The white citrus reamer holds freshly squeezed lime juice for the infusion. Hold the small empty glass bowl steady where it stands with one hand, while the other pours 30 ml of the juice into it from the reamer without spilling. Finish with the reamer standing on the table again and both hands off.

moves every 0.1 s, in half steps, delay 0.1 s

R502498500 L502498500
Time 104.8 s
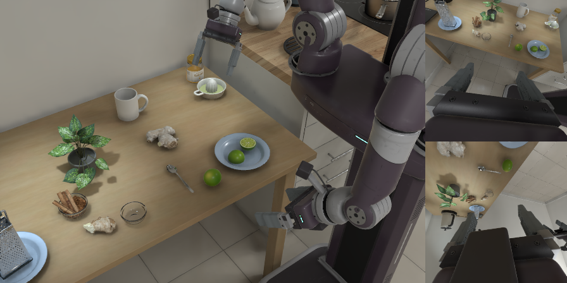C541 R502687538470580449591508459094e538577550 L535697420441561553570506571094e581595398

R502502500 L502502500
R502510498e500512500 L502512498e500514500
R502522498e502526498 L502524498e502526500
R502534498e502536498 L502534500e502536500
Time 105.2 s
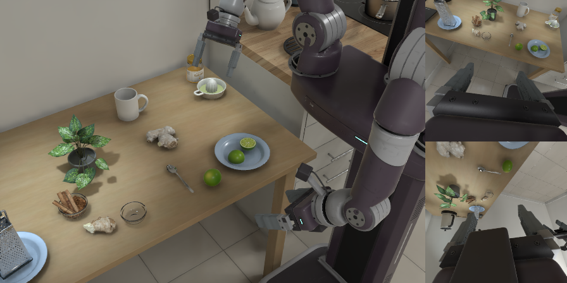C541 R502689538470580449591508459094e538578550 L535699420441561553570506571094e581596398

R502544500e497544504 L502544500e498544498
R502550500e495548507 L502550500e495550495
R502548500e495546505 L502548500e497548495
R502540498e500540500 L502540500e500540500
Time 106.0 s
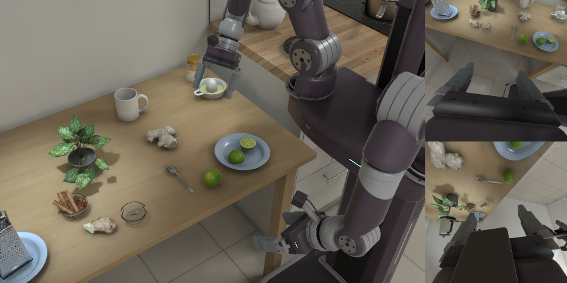C541 R502707538470580449591508459094e537596551 L535717420441561553570506571094e580614398

R502538498e502540498 L502540500e500540500
R502540498e500542500 L502540500e500542500
R502542500e500542500 L502542500e500544500
R502542500e500544500 L502542498e500544500
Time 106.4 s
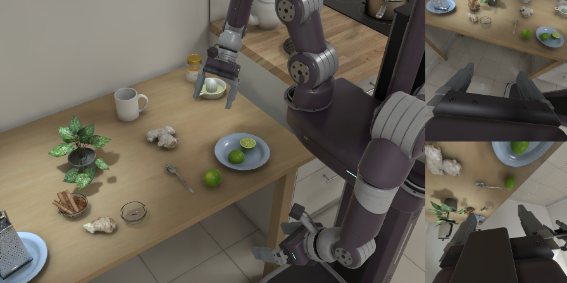C541 R502717538470580449591508459094e537605551 L535727420441561553570506571094e580624398

R502540498e500542500 L502542498e502542500
R502538498e500540498 L502538500e502540500
R502530500e505536495 L502530500e504534503
R502518500e508526491 L502520500e505522505
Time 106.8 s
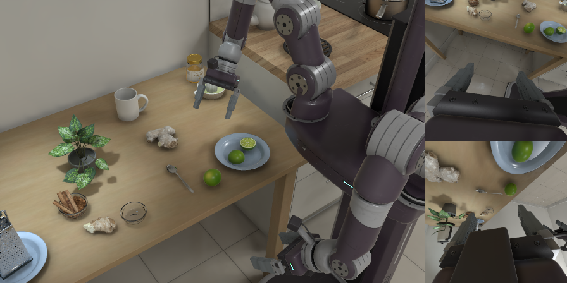C541 R502726538470580449591508459094e537615551 L535736420441561553570506571094e580633398

R502506500
hold
hold
hold
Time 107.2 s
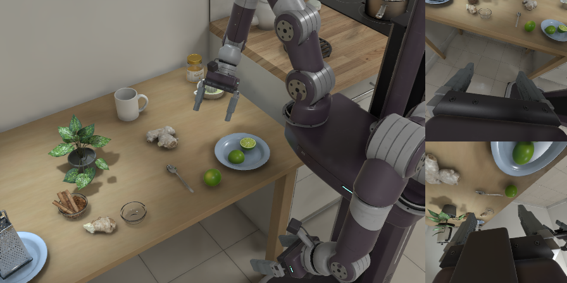C541 R502728538470580449591508459094e538618549 L535738420441561553570506571094e581636399

hold
R506500520506502499460 L486500509500498500500
R512502543515504497460 L467498520502496500500
R515502568524504494460 L448496535502494502500
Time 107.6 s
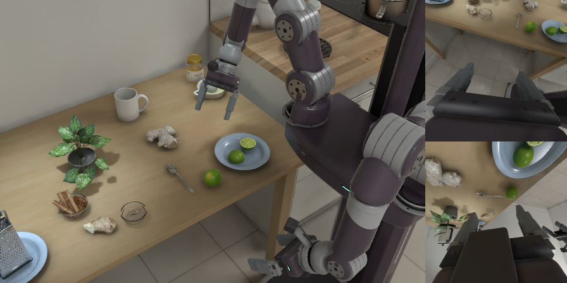C541 R502728541470582452591509459070e538617550 L532738421441561553570506571094e580636399

R516502585530506494471 L430494545502492502500
R518502593532506494500 L418494555504492503500
R518500595534506493500 L411494558504490503500
R520500596536508493500 L409494559504490503500
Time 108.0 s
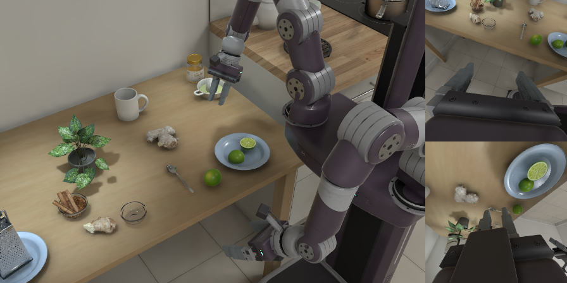C541 R506729559472591471589514457026e543616550 L516737432437559551566505575094e572637409

R520500596536508493500 L407494559504490503500
R520498596534508493500 L407492557504490503500
R520498596534508493500 L409492557504490503500
R520496596534506493500 L409492559504490503500
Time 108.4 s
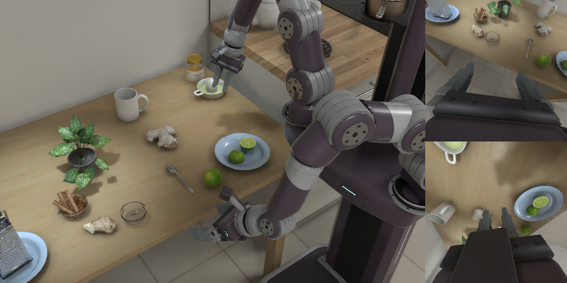C541 R509729580476597496588520456026e545615551 L496736445434557549561503579094e563640422

R520496596535506491500 L409492559504490503500
R520496596535508491500 L407492559503490505500
R520498592534508493500 L411494556503488505500
R518506575529506496500 L426496546504490503500
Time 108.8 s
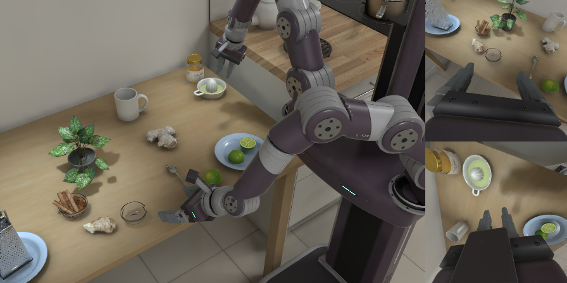C541 R513729601483596520587525457026e545616554 L475735458430554546555502583094e556646433

R511514555523504496500 L442496537502492502500
R507516544521504496500 L449498533502494502500
R506524540519504498500 L456510526502494502500
R504536531517504497500 L466526518502494502500
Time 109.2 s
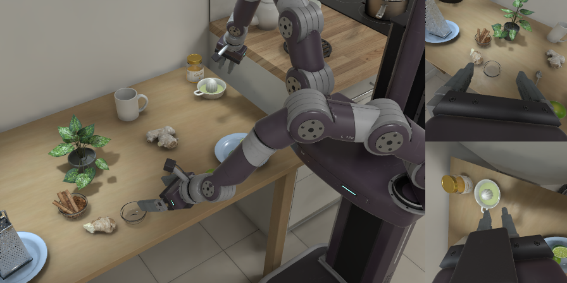C541 R515733613487592537586529459026e544621558 L462735467427553543551501586094e551652440

R502546523515504497500 L475540515502496502500
R500548518515502497500 L479542512502496502500
R501540515513502496500 L485538505
R502526509509502498500e499538496 L491526502
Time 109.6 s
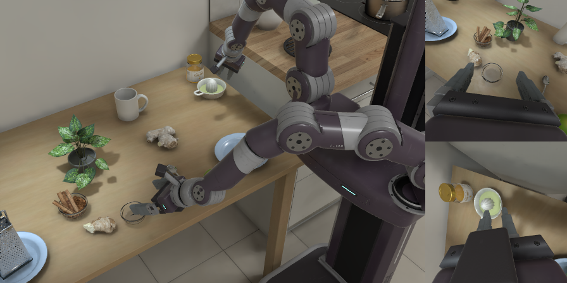C541 R515742618489588546586531460026e545636556 L457743470426552542549500587094e548662443

R504512503
hold
L502498498
hold
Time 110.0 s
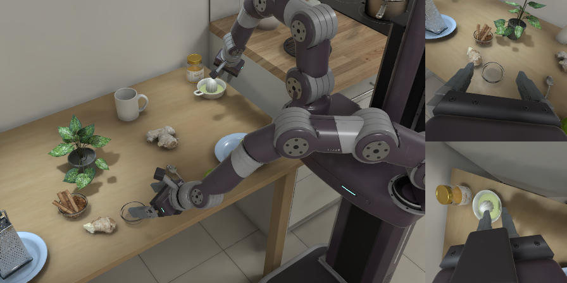C541 R515746619491587549586532460026e544641555 L456746471425552541549500587094e547666443

hold
hold
R502496498 L502496498
L504496499
hold
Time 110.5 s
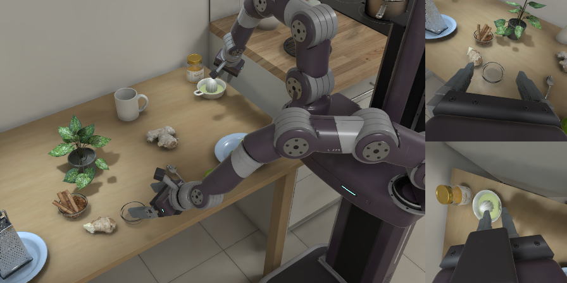C541 R515746619491587549586532460026e544641555 L455746470425552541548500587094e547666443

hold
hold
R503518505 L493516503
R504538511 L485536505502498500500
R504548513 L480550508
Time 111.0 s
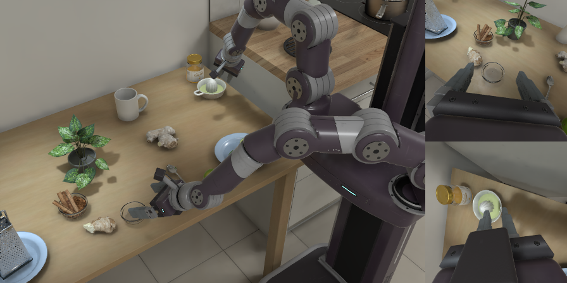C541 R516747619491587549586532460026e544642555 L455748471425552541548500587094e546668443

R501550515 L480552508
R502544513 L480544508
R502536511 L482534509500500502500
R502530511502500502500 L482528507
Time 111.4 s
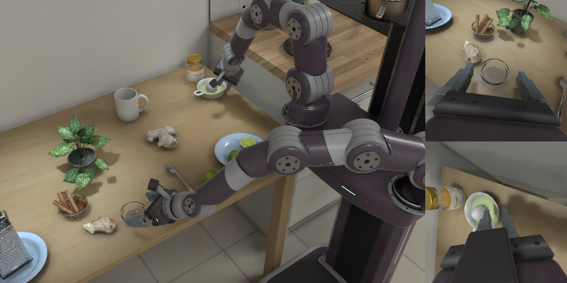C541 R515758623491587549586531460026e543652559 L450758473425552541548499588094e544681444

R502526509 L485524505
R501514504 L491512504
hold
L502500498
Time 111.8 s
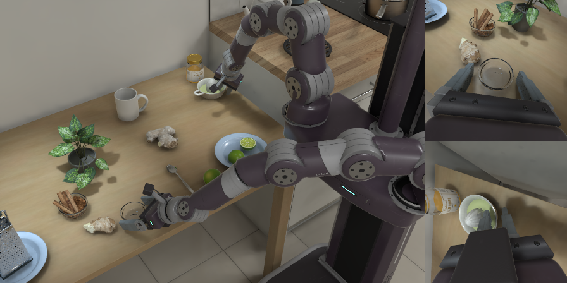C541 R515764625490587549586532460026e543658560 L447764474425552541548500588094e544690445

hold
hold
R502498500
R502498500500500500474 L502498500500500500476
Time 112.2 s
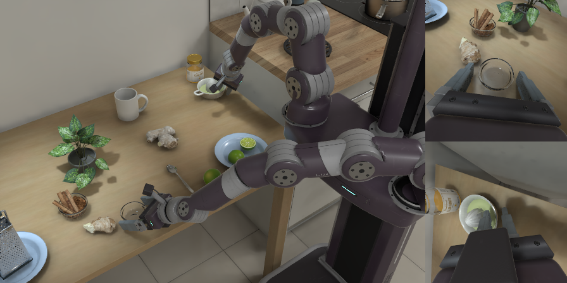C541 R515764625490586549586532460026e543658560 L447764474425551541548500588094e544690445

hold
hold
hold
R502490498
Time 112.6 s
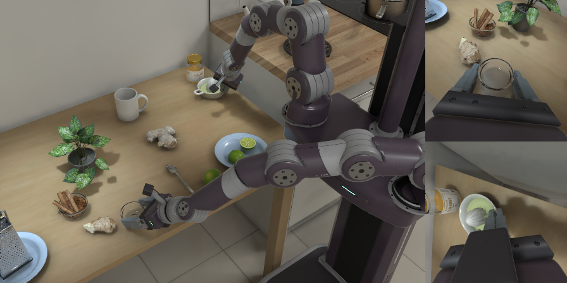C541 R515763625490586549586532460005e543658560 L447764474425551541548500588073e544691445

R502472498
R502450498
R503434495500498500500
R503430484500490500500 L504498499
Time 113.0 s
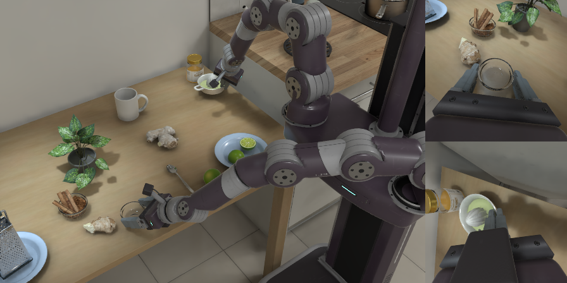C541 R515758624490587549586532461005e543653559 L447764474425552541548500588073e544691445

R503432466500480502500 L504500499
R504440452502472502500
R503450444500468500500
R500460441500466500500
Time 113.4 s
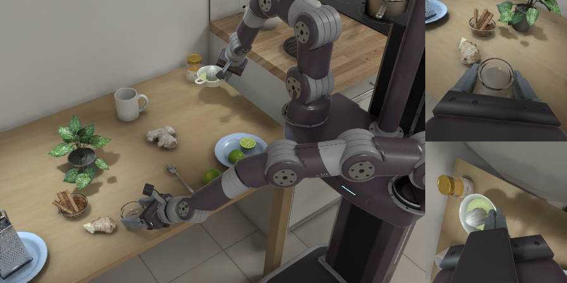C541 R516743616482586547592532476005e548640553 L447764474425551541548500588073e544691445

R493468444500464502500
R485480444500464502500
R478488447500464500500
R474494446500464500500
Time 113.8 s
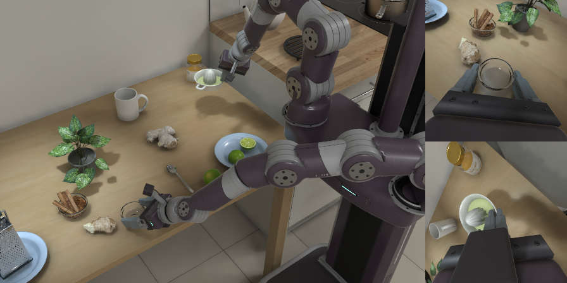C541 R513738604470586541595532501005e552633545 L447764474425551541548500588073e544691445

R472496447498464502500
R472498447498464502500
R470498447500464502500
R470496445500464502500
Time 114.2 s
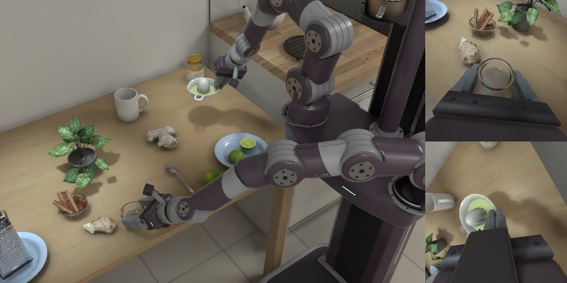C541 R507738593461587531591532526005e553631542 L447764474425551541548500588073e544691445

R472496445500464502500
R472496445500464502500
R474496446500464502500
R474496446500462502500e487492504 Le498502500
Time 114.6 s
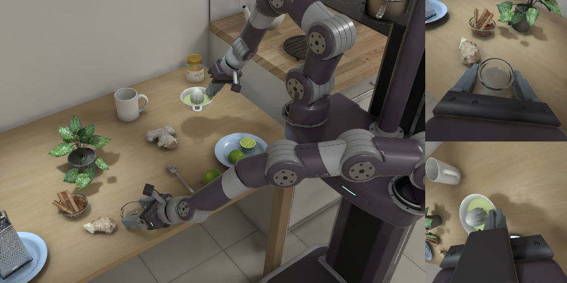C541 R501738583455587521583532546005e552630539 L447764474425551541548500588073e544691445

R472496445500462502500
R472498445498464502500
R474496446498464502500
R472496445500464502500
